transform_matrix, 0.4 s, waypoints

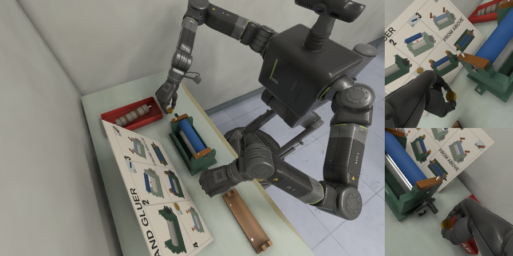R 560 -191 66, 0 0 -100, 94 34 0, 11, tips 15 28 124, 15 63 125, 7 44 65, -9 41 58, -21 41 52. L 579 189 64, 0 0 -100, -94 34 0, 10, tips 15 -29 124, 15 -64 125, 7 -44 67, -9 -40 60, -21 -40 54. Base. Camera 740 320 681, -30 -49 -82, -87 48 2
right matrix: -0.342 0.940 0.002 0.560 0.940 0.342 -0.001 -0.191 -0.002 0.002 -1.000 0.066; gripper: 0.011; thumb: 0.015 0.028 0.124; index: 0.015 0.063 0.125; middle: 0.007 0.044 0.065; ring: -0.009 0.041 0.058; little: -0.021 0.041 0.052
left matrix: -0.339 -0.941 0.001 0.579 -0.941 0.339 -0.003 0.189 0.003 -0.002 -1.000 0.064; gripper: 0.010; thumb: 0.015 -0.029 0.124; index: 0.015 -0.064 0.125; middle: 0.007 -0.044 0.067; ring: -0.009 -0.040 0.060; little: -0.021 -0.040 0.054
base: 0.000 0.000 0.000

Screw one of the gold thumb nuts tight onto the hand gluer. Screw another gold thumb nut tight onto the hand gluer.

right matrix: -0.428 0.904 0.002 0.566 0.904 0.428 0.001 -0.150 0.000 0.002 -1.000 0.154; gripper: 0.000; thumb: 0.017 0.046 0.119; index: 0.018 0.047 0.120; middle: 0.007 0.045 0.063; ring: -0.010 0.043 0.056; little: -0.022 0.042 0.050
left matrix: -0.425 -0.905 0.000 0.577 -0.905 0.425 -0.004 0.152 0.004 -0.001 -1.000 0.152; gripper: 0.000; thumb: 0.016 -0.045 0.119; index: 0.018 -0.047 0.119; middle: 0.007 -0.044 0.063; ring: -0.010 -0.041 0.057; little: -0.021 -0.041 0.051
